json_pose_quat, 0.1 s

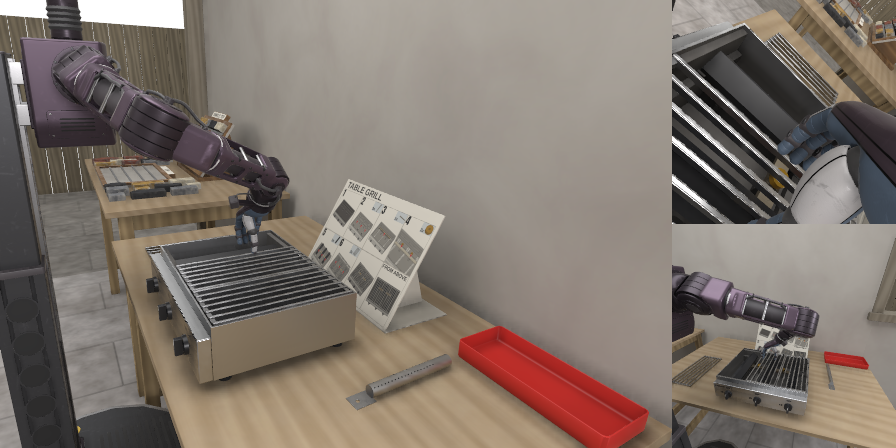R 348 -288 162, 0 0 -100, -4 100 0, 56, tips 12 5 104, 18 74 105, 3 74 105, -10 75 102, -23 75 92. Base. Camera 3 -1243 537, 49 81 -31, 86 -51 3
{"arm": {"position": [0.348, -0.288, 0.162], "rotation": [0.002, 0.021, -1.000, 0.000], "gripper": 0.056, "thumb": [0.012, 0.005, 0.104], "index": [0.018, 0.074, 0.105], "middle": [0.003, 0.074, 0.105], "ring": [-0.010, 0.075, 0.102], "little": [-0.023, 0.075, 0.092]}, "base": [0.000, 0.000, 0.000]}

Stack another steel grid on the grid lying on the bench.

{"arm": {"position": [0.348, -0.288, 0.144], "thumb": [0.013, 0.005, 0.104], "ring": [-0.010, 0.074, 0.102]}}
